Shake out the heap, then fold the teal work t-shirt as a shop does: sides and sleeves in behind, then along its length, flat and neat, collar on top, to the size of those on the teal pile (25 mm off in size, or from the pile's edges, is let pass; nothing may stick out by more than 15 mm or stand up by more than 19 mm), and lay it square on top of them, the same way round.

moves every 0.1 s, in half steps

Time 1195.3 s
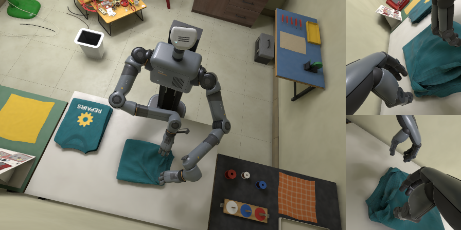C567 R532801313500600493458493410039t517519623i526574625m506575625r485575621e457755371 L532801271494599488600507502040t516481624i526425625m506425625r485425621e612767344

R513514502499534498500 L492512493497512499500
R513514502500534496500 L492514493498512497500
R514514504500536496500 L492514493498510497500
R512516505500536496500e542506492 L491514496496510498500
R514516504498534497500e537488488 L491516496496512498500
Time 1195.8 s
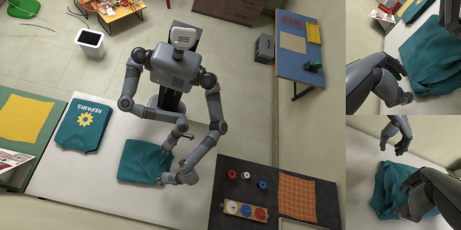C567 R536805314501600492430495429039t517519623i526574625m506575625r485575621e468760370 L530804269494599487599505491040t516481624i526425625m506425625r485425621e607767342

R514516504498534497500e537484488 L491518496496512498500
R513516502501532497500e534486492 L489516497498510497500
R510514501501526497500e531490494 L492514498499508498500
R508508502499518498500e521494497 L495510499497506499500
R504504502e512498497
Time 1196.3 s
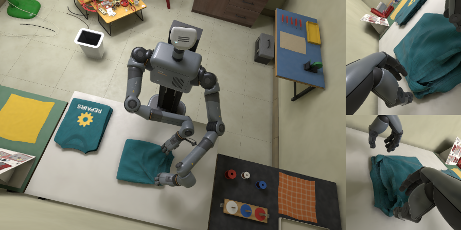C567 R539809314501600491413496450039t517519623i526574625m506575625r485575621e477757367 L528809268495599485598502482040t516481624i526425625m506425625r485425621e603766341

R500500500500502500500e502498499
hold
hold
R500500500
hold
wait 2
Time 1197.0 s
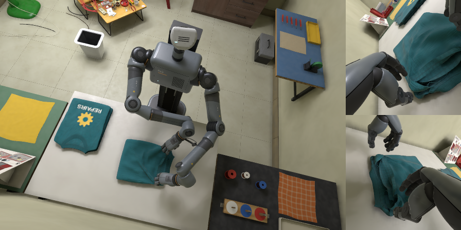C567 R539809314501600491413496451039t517519623i526574625m506575625r485575621e477757367 L528809268495599485598502482040t516481624i526425625m506425625r485425621e603767341

R497508499e499496498 L498508501501500502500
R495518499499500503500e499490498 L495518503502500503500
R492526498498502504500e502488496 L492526502505500504500
R492532498496502505500e502494499 L492532502503502505500
R492534498 L495536503503502505500
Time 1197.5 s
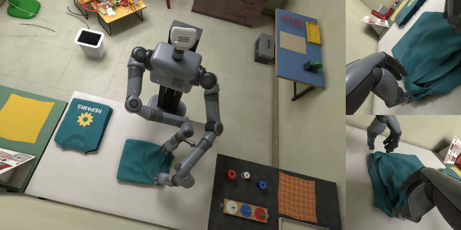C567 R537815313498599488413493452039t517519623i526574625m506575625r485575621e478755367 L526815269491599487598506481040t516481624i526425625m506425625r485425621e601769341

R496532498499500503500 L497536502
R498534501499500503500 L498534501
R498534501 L500534500
R500526500 L500528500
R500516500 L500518500
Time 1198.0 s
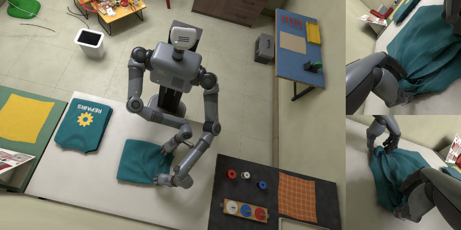C567 R537823313497599488413491452039t517519623i526574625m506575625r485575621e479759368 L526823269490599488598507481040t516481624i526425625m506425625r485425621e598771342

R500508500 L498508501
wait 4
Lm500501500
hold
R500502500 L500504500
R500504500 L500506500
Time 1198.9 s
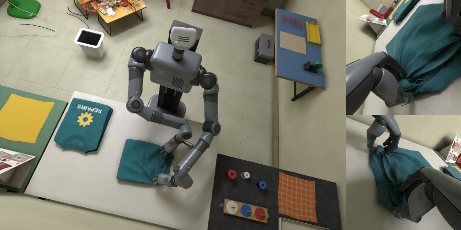C567 R537824313497599488413491452039t517519624i526574625m506575625r485575621e480759368 L525825269490599488598507481039t516481624i526425625m506426625r485425621e598772342

R500506500 L500508500m500500499
L500508500
L499510498
R500504500
R499506498
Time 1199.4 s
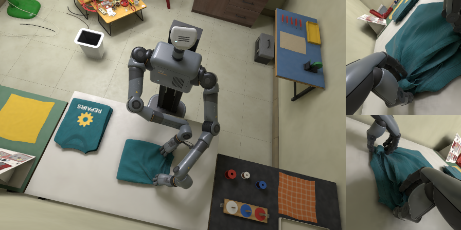C567 R537825313497599488413491452039t517519624i526575625m506575625r485575621e480760368 L525826269490599488598508481039t516481624i526426625m506426624r485425621e597772342

L502508499m500499501
R499504498 Li500499500
R500506500
Ri500501499 L499508498
R499506498 L499510498
hold
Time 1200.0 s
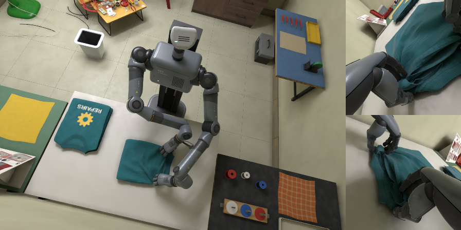C567 R537825313496599488413491452039t517519624i526575624m506575624r485575621e480760368 L525826269490599488598508481039t516481624i526426625m506425624r485425621e597772342

R499506498 Li500499500m500499501
hold
R499506498i500500501
hold
Rr500499501
hold
hold
hold
Lm500498501
Rm500501501 Li500498500
Rr500500499
Li500498501
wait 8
Ri500499500
hold
Li500499500
hold
hold
hold
hold
Ri500501500
Lm500498500
hold
hold
hold
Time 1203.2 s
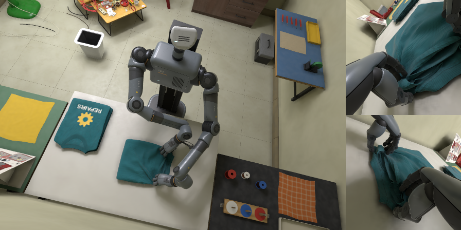C567 R537825313496599488413491452040t517519624i526575625m506575625r485575621e480760368 L525826269490599488598508481040t516481624i526425624m506425625r485425621e597772342

hold
Li500498500
Lm500499501
Rm500502501
hold
Li500499500
hold
hold
Ri500500499
Li500499501
hold
hold
Ri500499501
hold
Rm500501501
hold
Lm500499501
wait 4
Li500498500m500499500
hold
Ri500501500m500502501
R499508498500500500500 L502510499501500502500
R500508500499500503500 L502510499502500503500
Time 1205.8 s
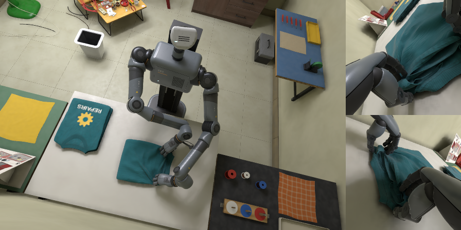C567 R537825313496599487413490452040t517519624i526575625m506575625r485575621e480760368 L525826269488599488598510481040t516481624i526425625m506425624r485425621e597772342

R500508500498500504500 L502510499503500505500
R499508498498500504500 L502510499501502506500
R499506498498502504500 L502510499501502506500
R500506500498502504500 L502510499503500505500
R502506499498500504500i500499500 L502510499503500505500i500499500
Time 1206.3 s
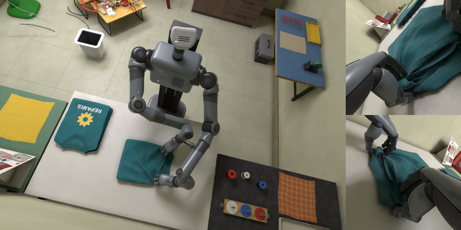C567 R537826313491598485413485453040t517519624i526575625m506575625r485575621e483760368 L525826269482598490597516480040t516481624i526425625m506425624r485425621e597773343

R499508498498500504500m500501501 L502510499500502504500
hold
R499506498t499500500 L499512498501500502500
Lt501500500
R499508498
Rm500501500
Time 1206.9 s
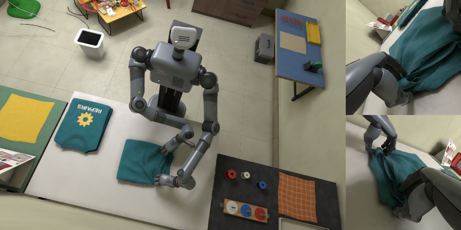C567 R537826313489598483414482453039t516519623i526575625m506575625r485575621e484760368 L526826269479597490596518480040t517481623i526425625m506424625r485425621e597773343

L500510500i500501500m500501500
Lt501501500
hold
Rm500500501
hold
Lt501500501
Rt500499500 L502510499
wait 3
R501508497t501499501m500499500 Lt501501500
Rm500500499
Rm500500499 Li500501500
Rm500500501
Rt501499500i500501500m500500501 Lm500501500
Rm500499501
R499508498501500502500
Lt502501500
